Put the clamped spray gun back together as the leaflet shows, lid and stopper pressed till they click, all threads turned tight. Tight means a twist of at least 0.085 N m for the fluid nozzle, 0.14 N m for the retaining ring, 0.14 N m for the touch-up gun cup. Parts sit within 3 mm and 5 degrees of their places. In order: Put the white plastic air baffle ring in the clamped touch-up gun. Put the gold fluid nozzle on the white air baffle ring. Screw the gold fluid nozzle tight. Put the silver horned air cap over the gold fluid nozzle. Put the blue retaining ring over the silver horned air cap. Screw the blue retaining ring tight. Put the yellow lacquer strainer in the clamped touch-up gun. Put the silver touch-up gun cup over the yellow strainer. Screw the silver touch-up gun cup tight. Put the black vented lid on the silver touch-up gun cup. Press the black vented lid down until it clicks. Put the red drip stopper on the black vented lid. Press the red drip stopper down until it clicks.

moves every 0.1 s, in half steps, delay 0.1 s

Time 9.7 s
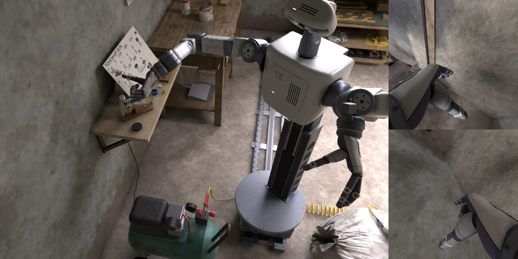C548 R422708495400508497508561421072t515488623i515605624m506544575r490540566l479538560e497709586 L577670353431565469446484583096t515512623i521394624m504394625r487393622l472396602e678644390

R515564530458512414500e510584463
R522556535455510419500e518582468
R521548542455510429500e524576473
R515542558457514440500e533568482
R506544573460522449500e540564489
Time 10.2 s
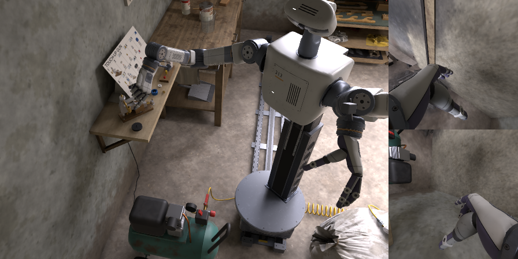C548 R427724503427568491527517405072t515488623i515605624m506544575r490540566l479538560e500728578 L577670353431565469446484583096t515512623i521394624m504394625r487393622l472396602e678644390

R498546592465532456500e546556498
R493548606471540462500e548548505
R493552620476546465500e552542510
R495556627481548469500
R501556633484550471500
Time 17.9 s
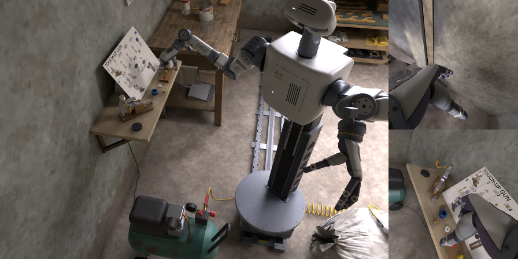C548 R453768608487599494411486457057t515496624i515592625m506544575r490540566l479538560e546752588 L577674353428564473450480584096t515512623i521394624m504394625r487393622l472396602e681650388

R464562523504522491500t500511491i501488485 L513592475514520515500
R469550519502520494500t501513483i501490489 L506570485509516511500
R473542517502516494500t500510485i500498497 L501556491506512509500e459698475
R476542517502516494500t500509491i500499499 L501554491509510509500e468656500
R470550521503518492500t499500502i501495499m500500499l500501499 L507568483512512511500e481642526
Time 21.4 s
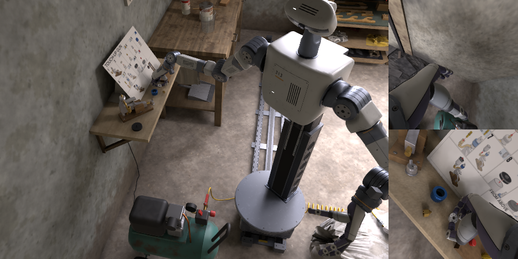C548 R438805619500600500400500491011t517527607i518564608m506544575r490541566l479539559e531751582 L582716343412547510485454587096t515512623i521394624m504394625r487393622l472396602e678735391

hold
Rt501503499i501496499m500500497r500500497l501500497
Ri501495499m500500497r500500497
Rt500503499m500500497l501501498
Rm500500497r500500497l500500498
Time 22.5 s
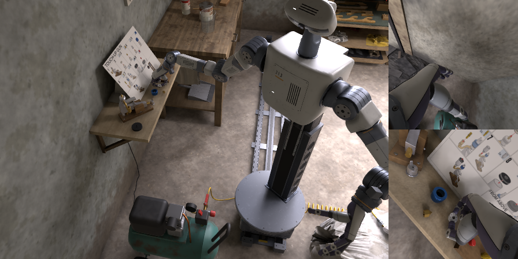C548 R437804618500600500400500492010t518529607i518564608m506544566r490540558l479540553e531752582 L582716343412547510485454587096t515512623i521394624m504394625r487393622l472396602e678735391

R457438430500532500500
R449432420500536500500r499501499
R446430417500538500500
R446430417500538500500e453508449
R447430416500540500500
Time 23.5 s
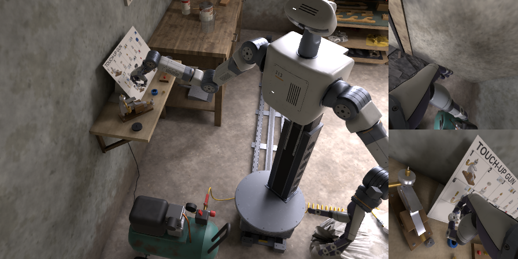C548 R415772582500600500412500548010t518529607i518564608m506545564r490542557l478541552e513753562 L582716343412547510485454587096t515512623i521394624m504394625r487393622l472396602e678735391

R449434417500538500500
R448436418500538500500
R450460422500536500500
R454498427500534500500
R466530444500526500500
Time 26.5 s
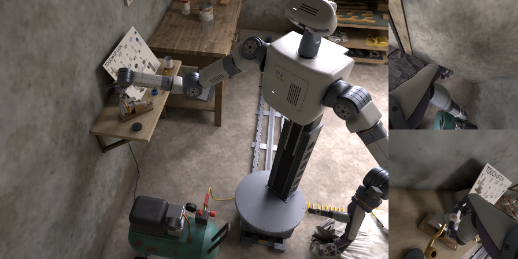C548 R397768554504600504442499582010t517529607i518563608m506545564r490542557l478542552e491738538 L583716343412547510485454587096t515512623i521394624m504394625r487393622l472396602e678735391

hold
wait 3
R500502500t499501500i500497499
R500500500t500501500i500499500
Rt500498500i500502500
Rt500496500i500504500
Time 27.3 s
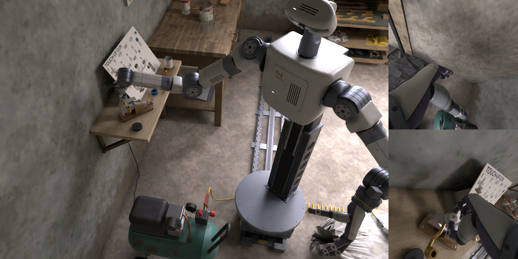C548 R397768554505600504442500582011t517529607i518564608m506545564r490542557l478542552e491738538 L583716343412547510485454587096t515512623i521394624m504394625r487393622l472396602e678735391

Rt499492500i499508500m500499502r500500502l500500502
Ri499508500m500499505l501498503
Rt499497500i499504500m500499507r500498506l500499502
Rt500500499m500500506r500499505l501498504
Rt500501499m500500505r500500504
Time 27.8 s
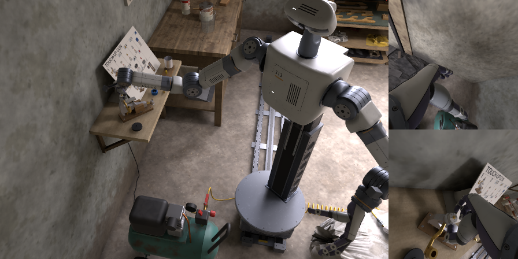C548 R397768554505600503442500582022t516521607i517572608m506543569r490541560l478540555e491738538 L582716343412547510485454587096t515512623i521394624m504394625r487393622l472396602e678735391

Rr500500502
R500500500t500501500r500500502l500500502
hold
Rr500500502l500500502
R500498500t501504500i501496500
R502486501t500502499i500497499r500499500l501500500
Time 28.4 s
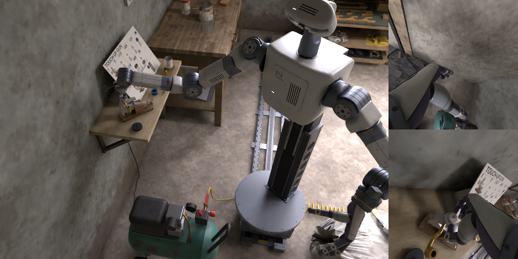C548 R397768554505600503442500582020t517522606i517572608m506543574r490541566l478539559e491738538 L582716343412547510485454587096t515512623i521394624m504394625r487393622l472396602e678735391

R507472507500504500500t500503500i500497500l501500500
R521474522499518502500t500501499i500498499r500500499
R538492537499530502500t500502500i500499500r500501500
R546512545500538500500t500501500i500498500
R548526547500540500500t500499501i500500501
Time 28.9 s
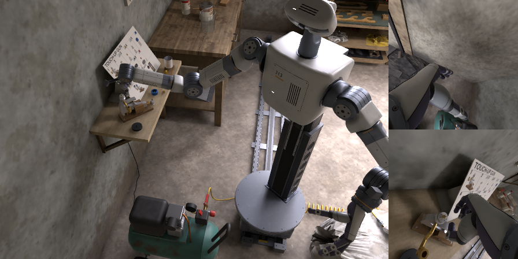C548 R402764559504600502453500589015t517526606i517568607m506543574r490540566l479539559e492738539 L582716343412547510485454587096t515512623i521394624m504394625r487393622l472396602e678735391

R548532547502542501500t500502499i500497499r500500499
R549534548502542501500t501500500i500501500r500499500
R549534548502542501500
R548534547500542500500t500499501i500501501
R548534547500542500500
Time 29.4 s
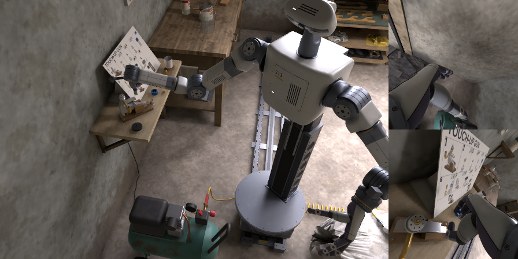C548 R414772570503600501487499599014t518527606i517568607m506543574r490540566l479539559e496744542 L582716343412547510485454587096t515512623i521394624m504394625r487393622l472396602e678735391

R548534547500542500500
R548534547502542501500
R548534547502542501500
R548534547502540501500
R549536548499542502500
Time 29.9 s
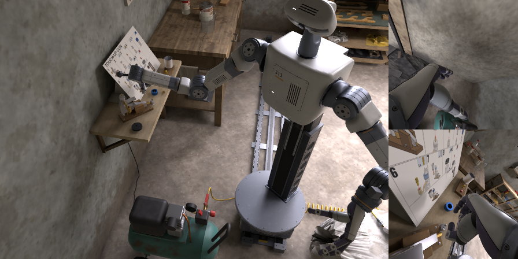C548 R426780582503600501522499598014t517526607i517567608m506543574r490540566l479539559e500747544 L582716343412547510485454587096t515512623i521394624m504394625r487393622l472396602e678735391

R548534547499542502500
R547534548502542501500
R547534548502542501500
R548534547502540501500
R548532547500540500500
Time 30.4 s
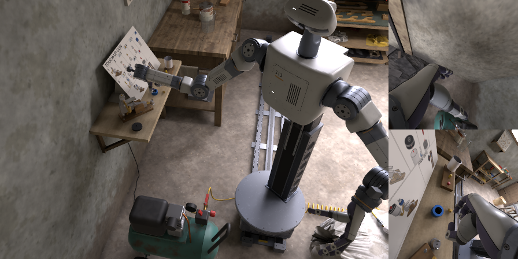C548 R437788593501600500554500584014t517526607i517567608m506543574r490540566l479539559e502749547 L582716343412547510485454587096t515512623i521394624m504394625r487393622l472396602e678735391

R545530544500538500500
R534522534500530500500
R524516522502522501500
R512510511
R505504503500504500500
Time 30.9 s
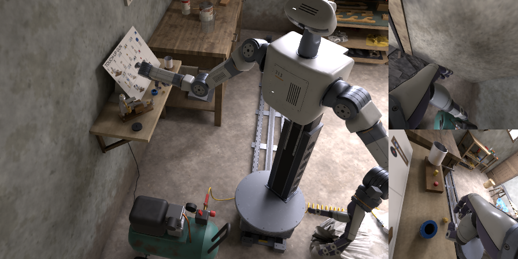C548 R446794602500600500574500567014t517526607i517567608m506543574r490540566l479539559e503749551 L582716343412547510485454587096t515512623i521394624m504394625r487393622l472396602e678735391

hold
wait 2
R500520500
R500538500
R500546500
R499538502
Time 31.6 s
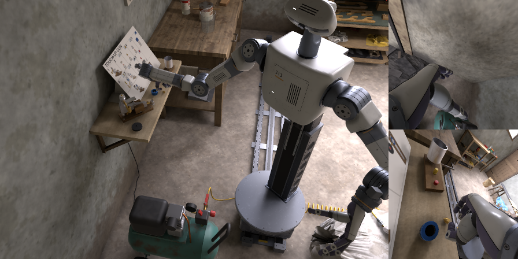C548 R446798602501600500574500567014t517526607i517567608m506543574r490540566l479539559e503749551 L582716343412547510485454587096t515512623i521394624m504394625r487393622l472396602e678735391

R499532502
R500526500
R500516500
hold
hold
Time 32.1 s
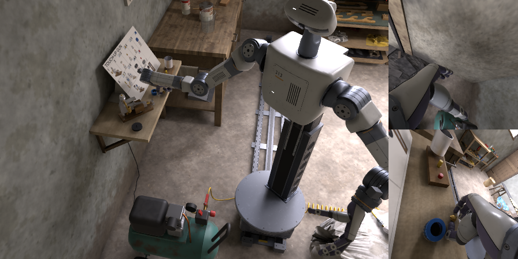C548 R446805602501600500574500567014t517526607i517567608m506543574r490540566l479539559e503748552 L582716343412547510485454587096t515512623i521394624m504394625r487393622l472396602e678735391

Rt500505500i500495500
hold
Ri500495500
Ri500495500
Rt500501500i500495500
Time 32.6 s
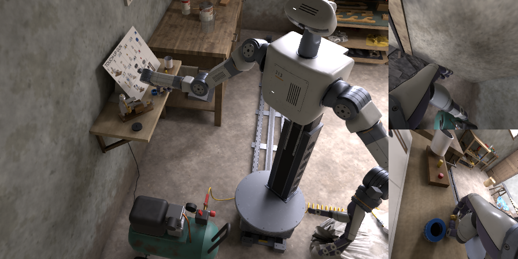C548 R446805602500600500574500567007t517531607i518563608m506543574r490540566l479539559e503748552 L582716343412547510485454587096t515512623i521394624m504394625r487393622l472396602e678735391

Rt500498500i500495500
Rt500499499i500499499
Rt501502498i501498498m500500499r500501499l500500499
Rt501505498i501498498m500500497r500500497l500500497
Rl501500497
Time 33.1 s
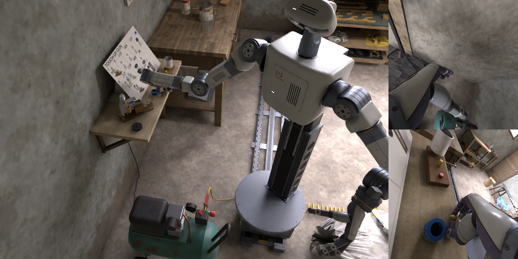C548 R446805602501600500574500567006t518531606i519559607m506543573r490540565l479539559e503748552 L582716343412547510485454587096t515512623i521394624m504394625r487393622l472396602e678735391

Rt500504499i500496499m500500497r500500497
Rm500500497r500500497l501501497
Rm500500497
Rt500504498i501495499m500500497r500500497
Rm500500497r500500497l500500498
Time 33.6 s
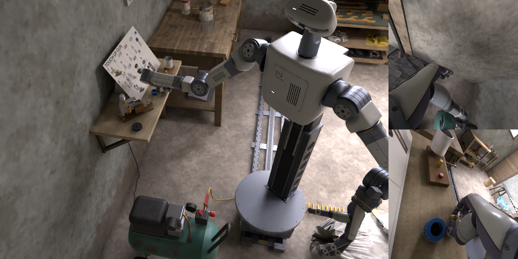C548 R446805602500600500574500567003t518533606i518559607m506544568r490540561l479540555e503748552 L582716343412547510485454587096t515512623i521394624m504394625r487393622l472396602e678735391

R500498500
R500486500m500500497r500501497l500500498
R498474499499500502500
R496468495499496504500
R493472490499490512500m500501498r500501499l500501499
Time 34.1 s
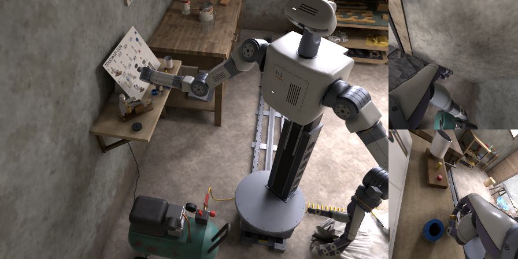C548 R446802602500600500574501567003t518533606i519558608m506544564r490541557l479540552e503749551 L582716343412547510485454587096t515512623i521394624m504394625r487393622l472396602e678735391

R487478481497484518500
R482478477497478525500
R477478474495474528500r499502499l500501499
R477478474496472529500
R475478473495472531500
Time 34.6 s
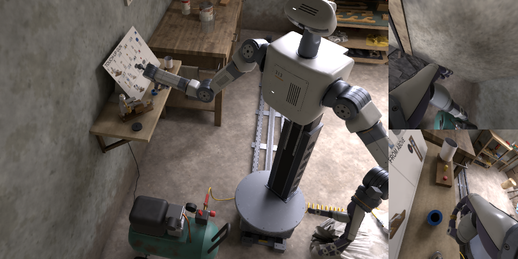C548 R441796597482598495561515578003t518533606i519558608m506545563r490542556l478542551e510755547 L582716343412547510485454587096t515512623i521394624m504394625r487393622l472396602e678735391

R475478473495474531500e538528488
R475476473495474531500
R475478473496474529500
R475478473496472529500
R474478474496472529500
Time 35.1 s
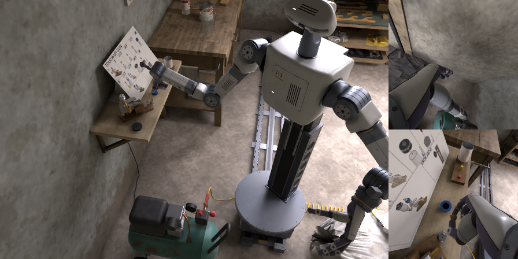C548 R434790590461591486536530588003t518533606i519558608m506545563r490543556l478542551e518762544 L582716343412547510485454587096t515512623i521394624m504394625r487393622l472396602e678735391

R474478474495472531500
R476480475495474531500
R476480475495474531500
R474480474495472531500
R473480473495472531500
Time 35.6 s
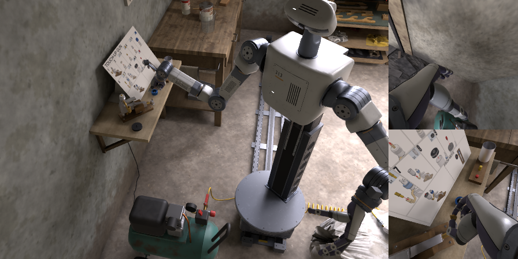C548 R427785583444578472507538592003t518533606i519558608m506545563r490543556l478542551e525766542 L582716343412547510485454587096t515512623i521394624m504394625r487393622l472396602e678735391

R474478474496472529500
R473478476496474529500
R473480476495474531500
R473480473495474531500
R474480474495472531500
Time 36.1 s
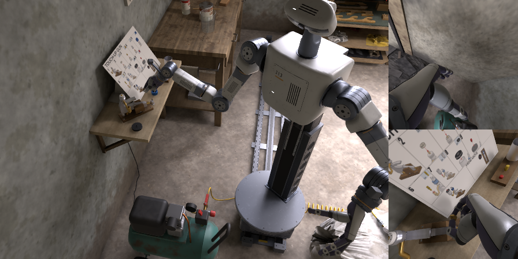C548 R420779576435561455476540589003t518533606i519558608m506545563r490543556l478542551e529768542 L582716343412547510485454587096t515512623i521394624m504394625r487393622l472396602e678735391

R473480476495472531500
R472480477495472531500
R471480475496474529500
R470480473496474529500
R470480473493472530500
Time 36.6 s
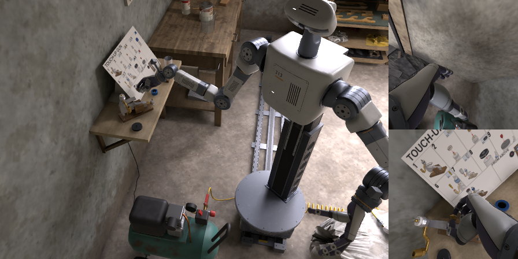C548 R414773569434543438447533578003t518533606i519558608m506545563r490543556l478542551e532768546 L582716343412547510485454587096t515512623i521394624m504394625r487393622l472396602e678735391

R471480475493472530500
R471480475495472531500
R470478473495474531500
R470480473495474531500
R470478473495474531500
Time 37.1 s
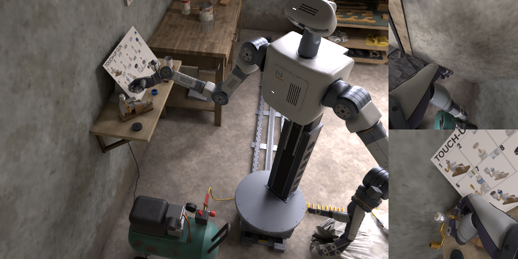C548 R407768562442524422424519562003t518533606i519558608m506545563r490543556l478542551e530766553 L582716343412547510485454587096t515512623i521394624m504394625r487393622l472396602e678735391

R468478472496472529500
R468478472496472529500
R467478474495472531500
R469480475495474531500
R470480476496476527500
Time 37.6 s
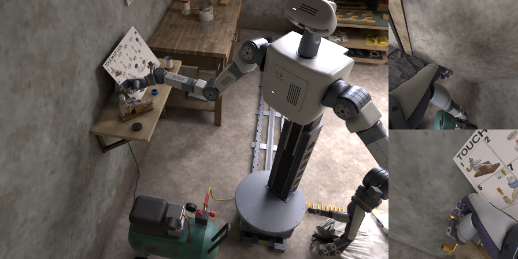C548 R400762555458508410410500543003t518533606i519558608m506545563r490543556l478542551e518759554 L582716343412547510485454587096t515512623i521394624m504394625r487393622l472396602e678735391

R475484477497478525500
R483496486498486516500
R493510493499492509500
R497514498
R498506499
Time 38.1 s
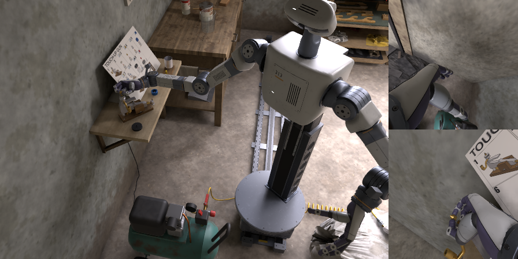C548 R396761551469500405406487531003t518533606i519558608m506545563r490543556l478542551e505749555 L582716343412547510485454587096t515512623i521394624m504394625r487393622l472396602e678735391

hold
hold
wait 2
R502504501
R502508501
R500512500t500503499i501495497
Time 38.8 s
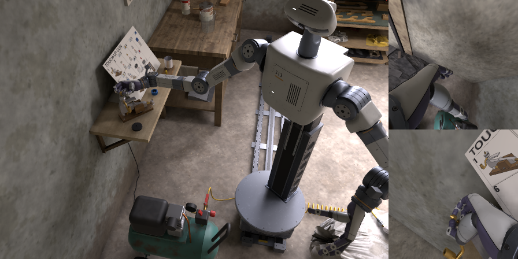C548 R396761551469500405406487530003t518533606i519558608m506545563r490543556l478542551e504749555 L582716343412547510485454587096t515512623i521394624m504394625r487393622l472396602e678735391

R500510500
R500510500
R500510500
hold
R500504500502500501500
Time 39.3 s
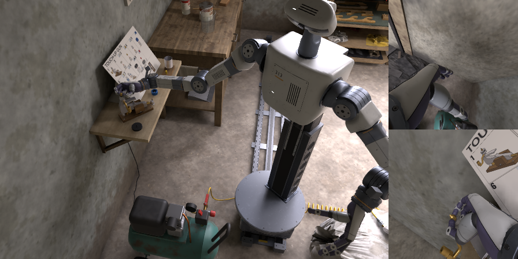C548 R395764551469500405406487531003t519533607i519558607m506545563r490543556l478542551e503748556 L582716343412547510485454587096t515512623i521394624m504394625r487393622l472396602e678735391

hold
R500500500500500500500
hold
hold
hold
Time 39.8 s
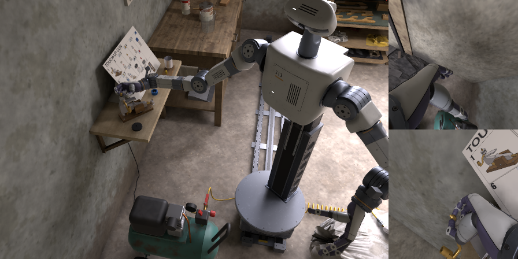C548 R395764551469500405406487530003t519533607i519558607m506545563r490543556l478542551e503747556 L582716343412547510485454587096t515512623i521394624m504394625r487393622l472396602e678735391

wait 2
Ri500496499
Rt500501500i500499500
R500500500t500499500i500501500
Rt500496500i500503500
Rt500494500i500506500m500500501
Rt499494501i499508500m500499505r500499502l500499501
Rt498496499i499505500m500499506r500498506l501498505
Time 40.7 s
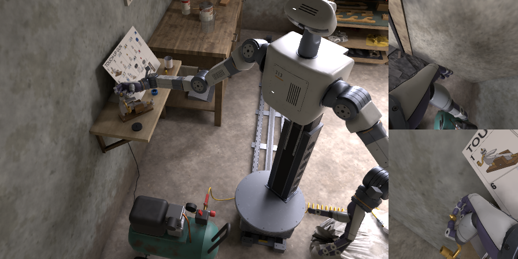C548 R395764551469500405406487530010t519528607i519562607m506545563r490543556l478542551e503747556 L582716343412547510485454587096t515512623i521394624m504394625r487393622l472396602e678735391

R500498500t498500499m500500506r500498505l501497505
R500498500502500501500m500500506r500498504l501499506
R500498500507498500500t500502500m500500505r500498503
R502500501516494502500m500500502r500499503l500500503
R500500500525490503500m500500503
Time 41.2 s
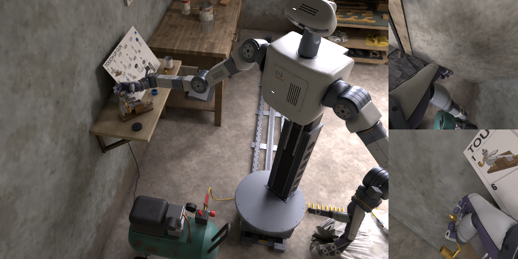C548 R396764551470503405405486529013t517527606i518566607m506543572r490539563l479540558e503748556 L582716343412547510485454587096t515512623i521394624m504394625r487393622l472396602e678735391

R499498502531486505500m500500503r500500502l500500502
R497496500534484504500m500500502
R499496502536484504500r500501502
R500498500536484504500
R499498502538484505500
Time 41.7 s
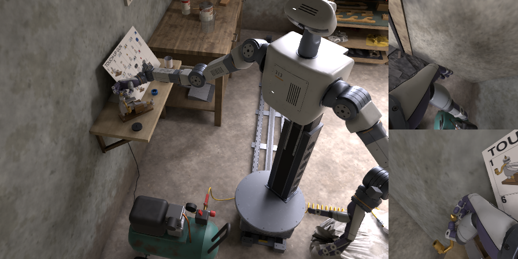C548 R396764551481528406404477513012t518528607i518566607m506543575r490540566l478539560e500742561 L582716343412547510485454587096t515512623i521394624m504394625r487393622l472396602e678735391

R499498502538482505500
R499498502538484505500t499500500
R499498502538484505500
R500500500538484505500
R499500502536484504500
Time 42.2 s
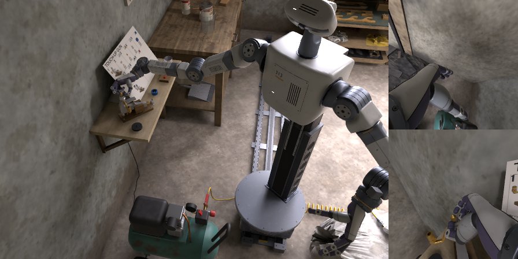C548 R396764552491556417404472491012t519528607i518566607m506544575r490540566l478539560e497735565 L583716343412547510485454587096t515512623i521394624m504394625r487393622l472396602e678735391

R498500499536484504500t498500499
R497500500536484504500t497499500
R497500500538482505500
R498500499538482505500t497499500
R498500499537482507500
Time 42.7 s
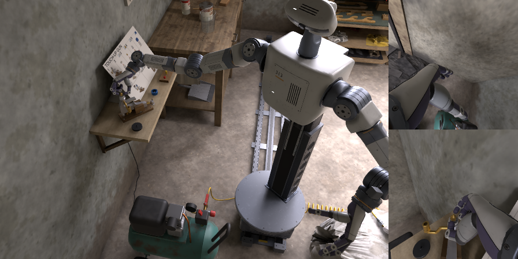C548 R396765553499578438408475469012t518528606i518566607m506543575r490540566l478539560e495731566 L583716343412547510485454587096t515512623i521394624m504394625r487393622l472396602e678735391

R498500499535484506500
R498500499536484504500t498499501
R498500499536484504500
R498498499538484505500
R500498500537484507500
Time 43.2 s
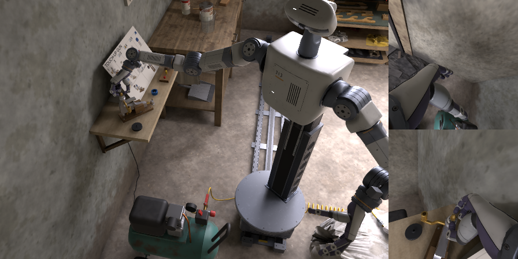C548 R396765553502594465415484451012t516528606i518566607m506544575r490540566l478539560e493728567 L583716343412547510485454587096t515512623i521394624m504394625r487393622l472396602e678735391

R501498498535484506500t501500501
R501498498534484504500
R500498497532484503500t502501500
R500498497527488504500
R498500499518492503500
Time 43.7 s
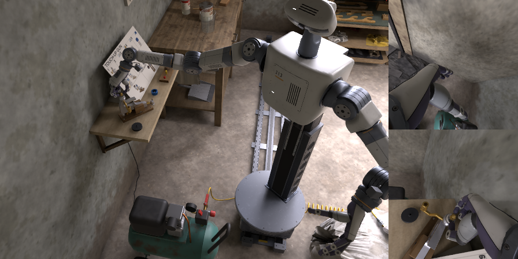C548 R396765554501600494423497437012t517528607i518566607m506544575r490540566l478539560e493727567 L582716343412547510485454587096t515512623i521394624m504394625r487393622l472396602e678735391

R500500500509496501500
hold
hold
Rt500505500i500495501
hold
hold
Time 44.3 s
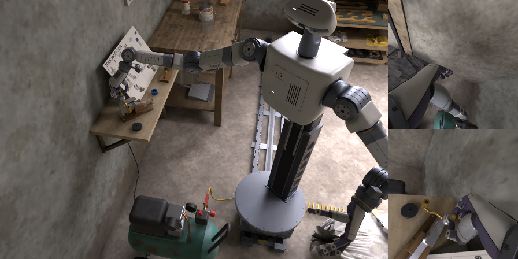C548 R396765554500600500424500435011t517529607i518565608m506543575r490540566l478539560e493727567 L582716343412547510485454587096t515512623i521394624m504394625r487393622l472396602e678735391

Ri501494500
Rt500501500i501494500
Rt500501500i500499499
hold
Rt501501498i501496497m500500499r500500499l501500499
Rt501503498i502492497m500500497r500500497l501500498
Rt501505497i502490496l501500497
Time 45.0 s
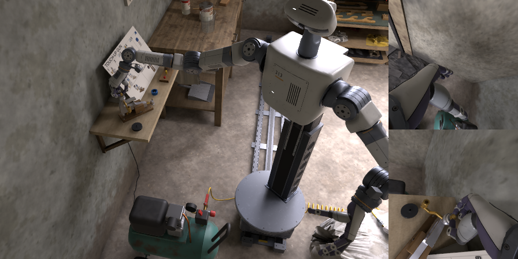C548 R396765554500600500424500435003t518533606i518560608m506544574r490540566l479539559e493727567 L582716343412547510485454587096t515512623i521394624m504394625r487393622l472396602e678735391

Rm500500497r500500497
Rm500500497r500500497l501500497
Rm500500497r500500497
Rm500500497r500500497l500500498
Rm500500497r500500497l500500498
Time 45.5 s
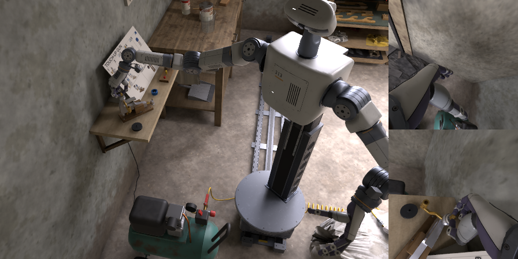C548 R396765554500600500424500435002t518534606i519559608m506544569r490540561l479540555e493727567 L582716343412547510485454587096t515512623i521394624m504394625r487393622l472396602e678735391

hold
R503500502501516498500m500500497r500501497l500501498
R505500503503538500500
R506500502503566500500m500500497l500501498e536550508
R505500503502592501500e536560494
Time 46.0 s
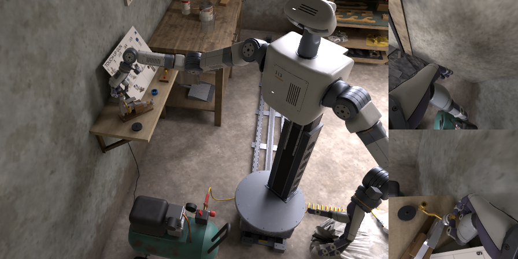C548 R396765554500600501415501447003t518534606i519559608m506544565r490541557l478541553e494729568 L582716343412547510485454587096t515512623i521394624m504394625r487393622l472396602e678735391

R505500503500612500500m500501498r500501499l500501499
R506500502500622500500
R506500502502626501500
R504500501502628501500r499502499
R504500501502628501500
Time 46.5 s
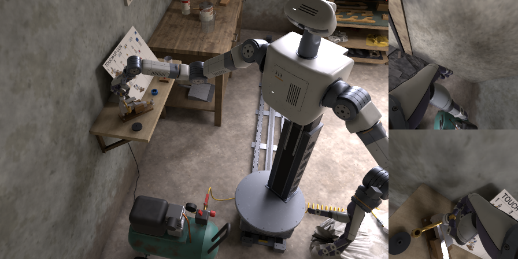C548 R397765555501600500407501537003t519534606i519558608m506545563r490542556l478542551e499739563 L582716343412547510485454587096t515512623i521394624m504394625r487393622l472396602e678735391

R503500500502626501500
R503500500502616501500t499503498i500496498
R503498500502592501500t500501500i500499500r500499500
R502498501500562500500t500498500i500502500
R502498501500532500500t500496500i500504500
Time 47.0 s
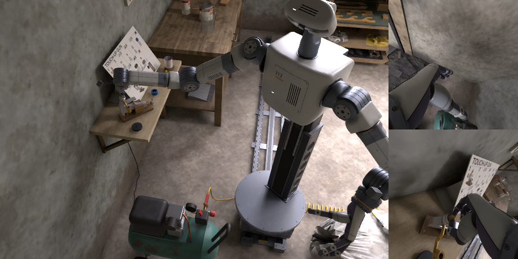C548 R398765554500600500473500596003t518533606i518558609m506545563r490542556l478542551e488732542 L582717343412547510485454587096t515512623i521394624m504394625r487393622l472396602e678735391

R500498503500500500500t500494501i499508499m500499502r500500502l500500501
R499498502500468500500t500494501m500499506r500499504l501498503
R498498503500438500500t499498500i499504500m500498507r501497505l501497504
R498498503498406499500t499501499m500499507r500499506l500499504
R498498503498384499500m500500506l500500503
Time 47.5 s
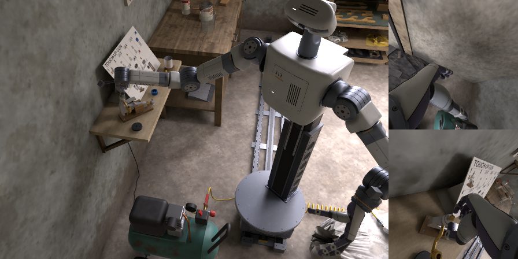C548 R397765555500600500456500590013t518526607i518566608m506543569r490540560l479539555e488733543 L582716343412547510485454587096t515512623i521394624m504394625r487393622l472396602e678735391

R499498502500376500500r500501503l500500504
R497500500500374500500r500500502l501499503
R496500499500374500500r500500502
R496498499497376500500t500504500i500495500r500500502
R496498499497380500500t500504500
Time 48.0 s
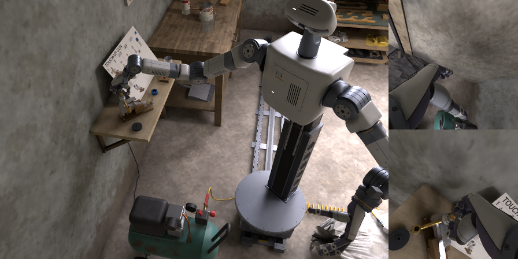C548 R397765555501600502400501509011t517528606i517566608m506543574r490540565l479539559e499739563 L583716343412547510486454587096t515512623i521394624m504394625r487393622l472396602e678735391

R496500499497390500500t500504500i501494500e476444527
R497502498497408500500i501494500
R498504499497432500500t500502500i500499499
R501504498497462500500t500499500i500498499
R504502498497492500500t501499499i501496498
